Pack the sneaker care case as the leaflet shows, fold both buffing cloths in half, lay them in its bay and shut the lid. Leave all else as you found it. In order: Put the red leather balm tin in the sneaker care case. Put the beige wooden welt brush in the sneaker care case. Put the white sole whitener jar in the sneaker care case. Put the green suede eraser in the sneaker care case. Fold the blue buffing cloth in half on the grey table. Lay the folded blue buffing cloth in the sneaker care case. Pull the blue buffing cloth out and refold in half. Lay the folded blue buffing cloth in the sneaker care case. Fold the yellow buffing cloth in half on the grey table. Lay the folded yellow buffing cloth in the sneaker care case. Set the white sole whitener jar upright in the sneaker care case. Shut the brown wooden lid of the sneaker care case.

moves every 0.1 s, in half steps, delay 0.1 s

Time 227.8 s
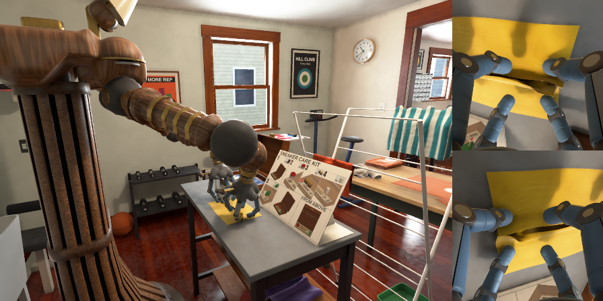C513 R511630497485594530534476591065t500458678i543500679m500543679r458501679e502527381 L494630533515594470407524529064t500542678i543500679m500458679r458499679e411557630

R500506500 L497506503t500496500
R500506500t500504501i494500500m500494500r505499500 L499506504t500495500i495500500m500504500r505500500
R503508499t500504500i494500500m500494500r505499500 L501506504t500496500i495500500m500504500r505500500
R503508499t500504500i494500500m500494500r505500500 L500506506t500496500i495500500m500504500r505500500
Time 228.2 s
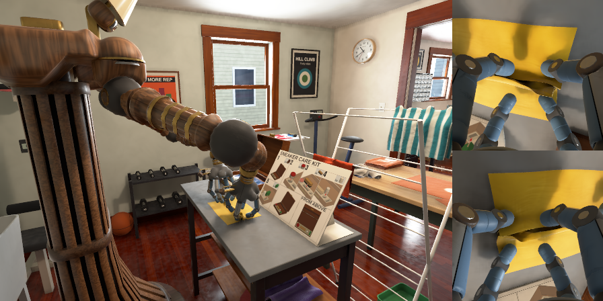C513 R511630497485594530535477591056t500461679i537500679m500537679r462500679e502527381 L493630533514594470407523529057t500538678i538500679m500462679r463500679e411557630

Rt500504500i494500499m500494499r505500500 L498506506t500496500i495500500m500504500r505500500
R503508499t500504501i494500500m500494500r505499500 L499506504t500496500i495500500m500504500r505501500
R503508499i494500500m500494500r505499500 L499506504t500497501i495500500m500504500r505501500
R504508499t500504501i495500500m500495500r505499500 L498506506t500496501i495500500m500504500r505501500
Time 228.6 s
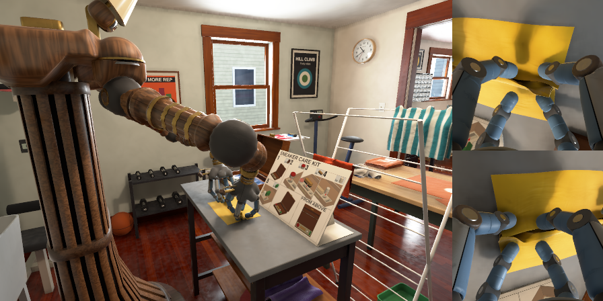C513 R511630496484594529535477591043t500466679i529500679m500529679r468501679e501527380 L493630534514594469407523528046t500532678i531500679m500467679r469499679e410557630

Rt500505500i494500500m500494500r505499500 Lt500496500i495500500m500505500r505501500
R506510500t500505500i494500500m500494500r505500500 L500508506t500496500i495500500m500505500r505500500
R506510500t500505500i494500500m500494500r505500500 Lt500495500i495500500m500505500r505500500
R504508499t500504501i494500500m500494500r505500500 L500508506i495500500m500505500r505500500
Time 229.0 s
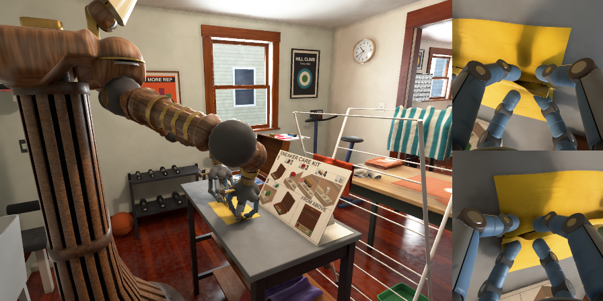C513 R511630495484594529535477591033t500471678i523500679m500523679r473500679e501527380 L492630535514594469407523528037t500528678i526500679m500471679r474500679e409557631

R503508499t500504501i494500500m500494500r505500500 Lt500496501i494500500m500505500r505501500
R503510499t500504500i494500499m500494499r506500499 L500508506t500496501i494500500m500505500r506501500
R504510499t500505500i493500499m500493499r506500500 L500508506t500496501i494500500m500505500r506501500
R506510500t500504500i494500499m500494499r505500500 L502508507t500495500i494500500m500505500r506500500
